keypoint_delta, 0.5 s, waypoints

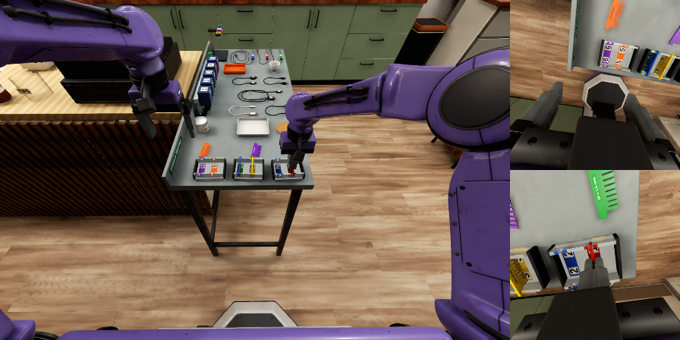R 122 512 433, 0 100 0, 100 0 5, 3. L -210 345 401, 0 100 0, 100 0 1, 94. Camera 551, 0 78 62, 100 0 0

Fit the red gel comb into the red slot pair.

R500500500479500500521500502 L500500500
